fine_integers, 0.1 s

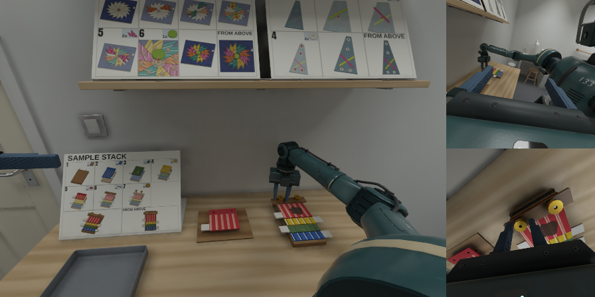R 454 -576 70, -1 1 -100, -74 -68 0, 35. L 397 61 415, -39 -92 -7, -92 39 3, 110. Base. Camera 106 -52 536, 76 -51 -39, -56 -83 0
45399,-57587,7019,-28692,12618,298,3467,39669,6078,41456,9635,-14161,8623,11000,0,0,0

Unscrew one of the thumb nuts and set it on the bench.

45397,-57586,6919,-24903,19102,287,3467,39692,6079,41448,9639,-14161,8622,11000,-8,9,0
